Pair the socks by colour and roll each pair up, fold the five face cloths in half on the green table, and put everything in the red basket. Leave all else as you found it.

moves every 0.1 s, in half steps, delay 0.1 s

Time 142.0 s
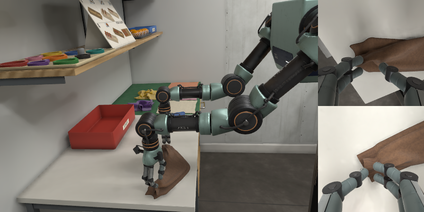C518 R500640539500600499496499400008t500487646i512512646m488512646e580573534 L489640459506600508559490580028t500523645i512478647m488478647e563570435

R499504496 L501506504500502502500
hold
hold
hold
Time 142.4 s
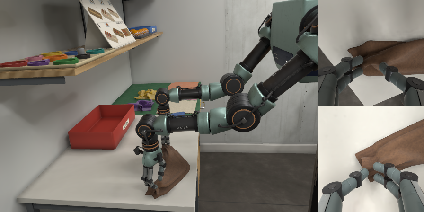C518 R499641538500600500496500400008t500487646i512512646m488512646e578572533 L488642459505600507560491579028t500523645i512478647m488478647e561568436

L502496500
hold
hold
L500496498
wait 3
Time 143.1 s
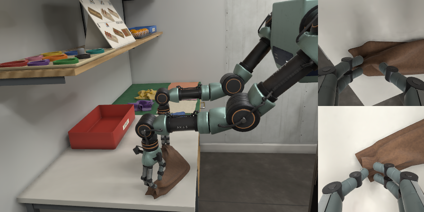C518 R499641538500600500496500400008t500487646i512512646m488512646e579572533 L488642459505600507560491579028t500523645i512478647m488478647e561568436

R504502499 L504502499
R504510499 L504510499
R503516496 L504516499
R501516496 L502516498
R503516494 L502518498
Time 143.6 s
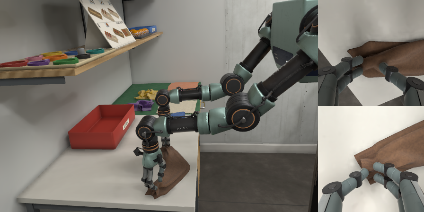C518 R499643538500600500496500400008t500487646i512512646m488512646e578572533 L488644459505600507560491579028t500523645i512478647m488478647e561568436

R505516495 L504518499
R505516497500502500500 L504516499
R502512498 L504512499
R502508498500500500500 L504510499
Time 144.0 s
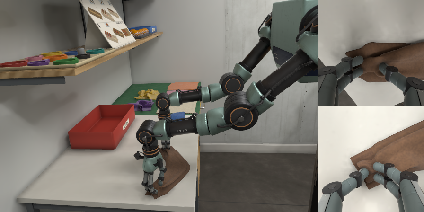C518 R500647537500600500496500400008t500487646i512512646m488512646e578572533 L488648459505600507560491579027t500523645i512478647m488479646e559567435

L506506499
L506504499
Lm500498502
Lm500497502
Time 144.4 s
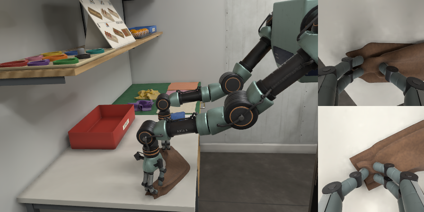C518 R499648537500600500496500400008t500487645i512512646m488512646e577571533 L488648459505600507560492579027t500523645i512479646m488480645e559566435

Ri500500501
Rm500501501 Li500499500
Lm500496502
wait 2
Lt500495500i500504500m500503501
R504502501i500501500 L506504499
R504502503500502500500 L506502499500498498500t500495500i500504500m500504500
